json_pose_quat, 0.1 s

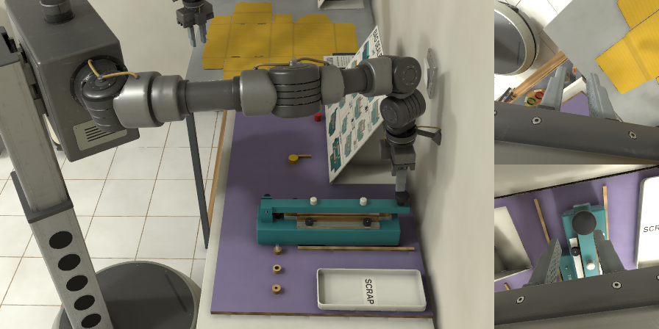R 631 -532 989, 5 -3 -100, -47 -88 0, 43. L 510 340 985, 0 0 -100, 99 11 0, 28. Base. Camera -142 -1332 1973, 33 69 -65, 88 -47 -6
{"right": {"position": [0.631, -0.532, 0.989], "rotation": [0.006, 0.969, -0.245, 0.029], "gripper": 0.043}, "left": {"position": [0.510, 0.340, 0.985], "rotation": [0.000, -0.666, -0.746, -0.001], "gripper": 0.028}, "base": [0.000, 0.000, 0.000]}

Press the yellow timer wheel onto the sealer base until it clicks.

{"right": {"position": [0.620, -0.474, 0.975], "rotation": [0.002, 0.989, -0.147, 0.023], "gripper": 0.041}, "left": {"position": [0.510, 0.341, 0.985]}}
